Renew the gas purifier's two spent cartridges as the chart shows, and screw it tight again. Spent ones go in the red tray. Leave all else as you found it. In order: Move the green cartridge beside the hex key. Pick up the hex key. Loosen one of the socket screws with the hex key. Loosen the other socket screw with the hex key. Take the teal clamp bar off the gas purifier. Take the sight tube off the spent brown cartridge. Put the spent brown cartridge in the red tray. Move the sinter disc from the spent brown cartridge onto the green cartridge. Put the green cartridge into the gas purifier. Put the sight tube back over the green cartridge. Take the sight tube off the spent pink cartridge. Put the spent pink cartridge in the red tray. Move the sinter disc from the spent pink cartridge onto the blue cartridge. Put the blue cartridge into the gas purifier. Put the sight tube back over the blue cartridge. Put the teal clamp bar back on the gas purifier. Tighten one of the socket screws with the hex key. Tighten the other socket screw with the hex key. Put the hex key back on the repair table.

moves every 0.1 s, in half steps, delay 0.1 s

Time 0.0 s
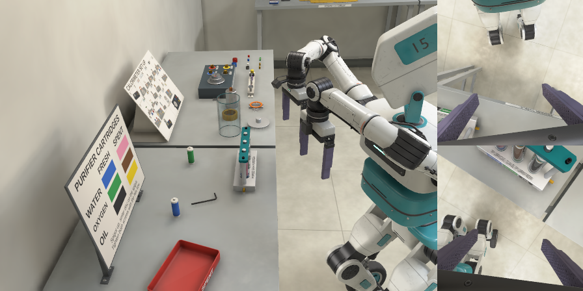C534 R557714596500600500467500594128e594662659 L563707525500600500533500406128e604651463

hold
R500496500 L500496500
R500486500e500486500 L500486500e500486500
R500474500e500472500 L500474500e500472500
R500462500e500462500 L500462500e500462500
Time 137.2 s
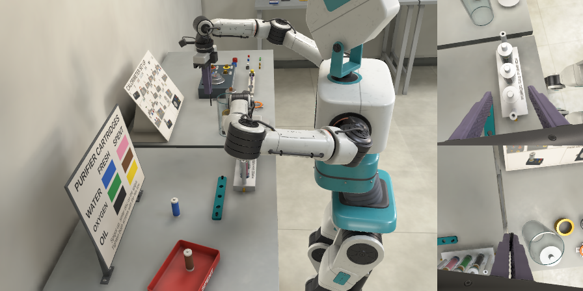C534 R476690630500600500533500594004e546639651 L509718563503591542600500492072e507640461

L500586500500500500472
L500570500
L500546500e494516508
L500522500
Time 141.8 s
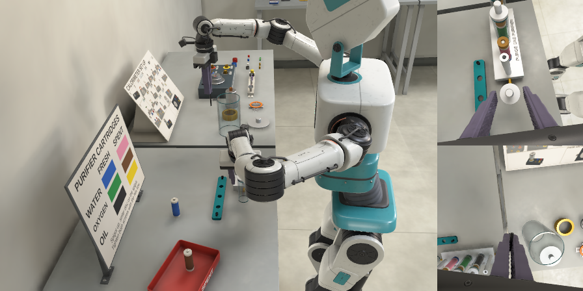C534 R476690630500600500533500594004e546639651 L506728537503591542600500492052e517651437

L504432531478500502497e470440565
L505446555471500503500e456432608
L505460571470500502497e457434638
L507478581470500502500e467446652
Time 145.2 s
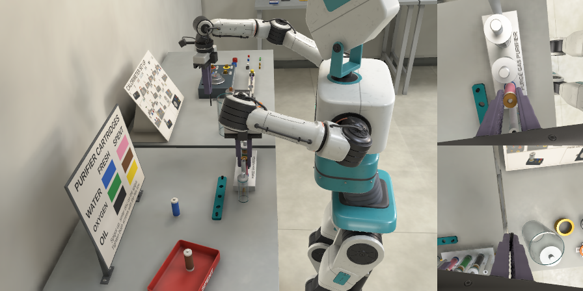C534 R476690630500600500533500594004e546639651 L508730563500600500600500491023e504637492

L444482502e500498496
L434486488
L435486468
L443478441
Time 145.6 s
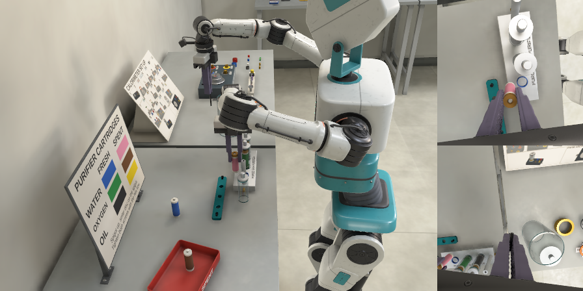C534 R476690630500600500533500594004e546639651 L498726563500600500600500491023e504637491

L449472416
L456470404
L459470402
L462472401e522490416
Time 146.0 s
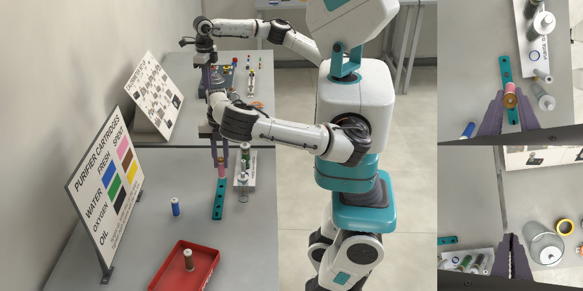C534 R476690630500600500533500594004e546639651 L487721546500600500600500491023e505636475

L464472402e526490421
L467474401e528498422
L467476399e530504426
L468478397e533506429
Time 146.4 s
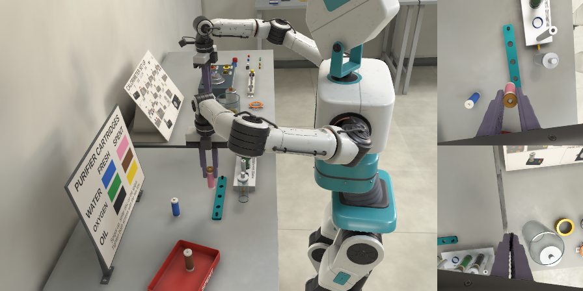C534 R476690630500600500533500594004e546639651 L478714521500600500600500491023e512636452

L468478397e535508435
L470482398e534510441
L471484396e533514447
L472486395e532516452
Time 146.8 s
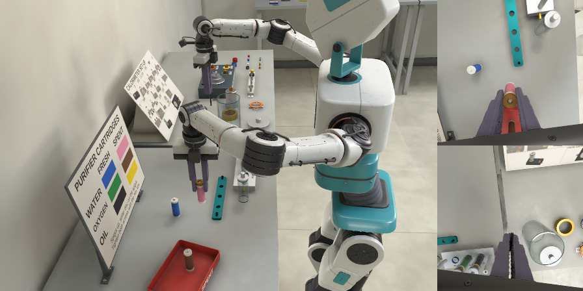C534 R476690630500600500533500594004e546639651 L471709498500600500600500491023e520638438

L470490394e531514458
L469496395e531512462
L472502395
L473510397
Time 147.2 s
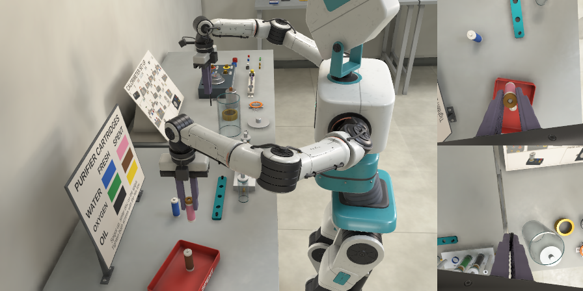C534 R476690630500600500533500594004e546639651 L466708478500600500600500491023e525641431

L475520398
L476538404
L478556414
L484576440
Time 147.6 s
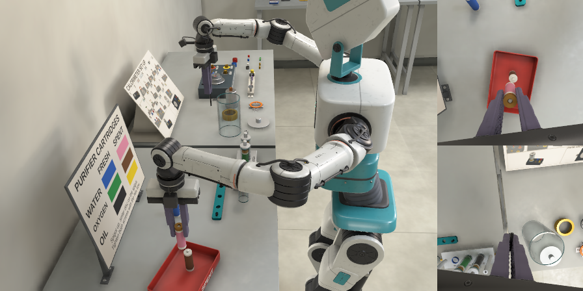C534 R476690630500600500533500594004e546639651 L460713455500600500600500491023e529646426

L490590463
L495586484e496520500
L499572497e494510503
L499546502e497512501
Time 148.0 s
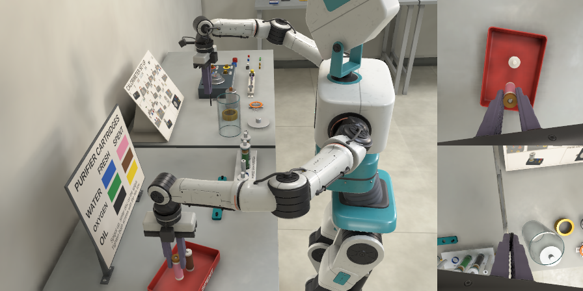C534 R476690630500600500533500594004e546639651 L458733446500600499600500491023e529652425

L500524500502500501511e497506501
L500508500e497502501
hold
L500502500
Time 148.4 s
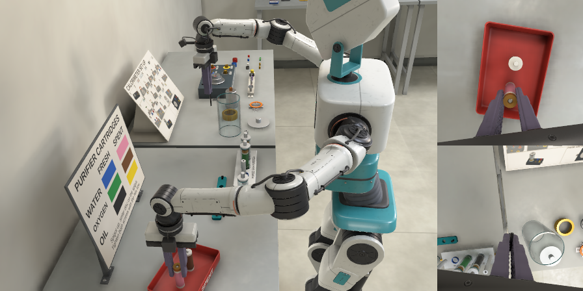C534 R476690630500600500533500594004e546639651 L458737446500600500600500491023e528653425

hold
hold
hold
hold
L500482500
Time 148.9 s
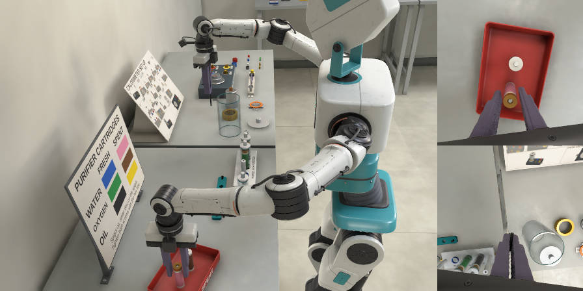C534 R476690630500600500533500594004e546639651 L458738446500600500600500491034e528653425

L500464500500500500497
L500466500
L502480501
L500490500
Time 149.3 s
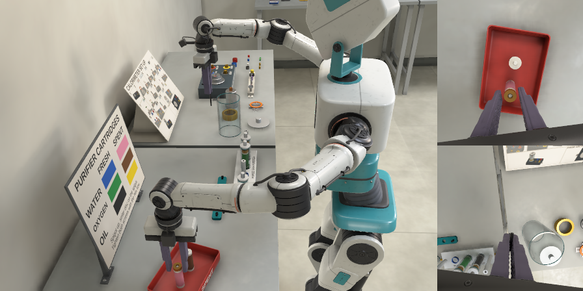C534 R476690630500600500533500594004e546639651 L458731446500600500600500491031e529652425

hold
hold
L500500500500500500486
hold
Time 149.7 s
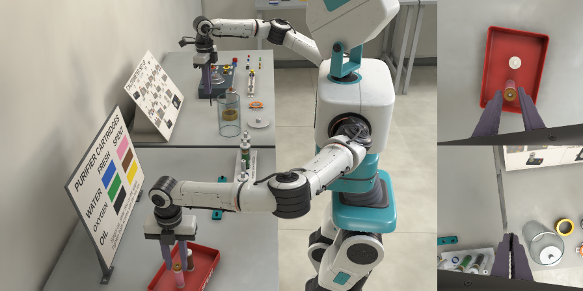C534 R476690630500600500533500594004e546639651 L458731446500600500600500491024e529652425

hold
hold
L500502500500500500492
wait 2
L500488500
L500474504
L497458523
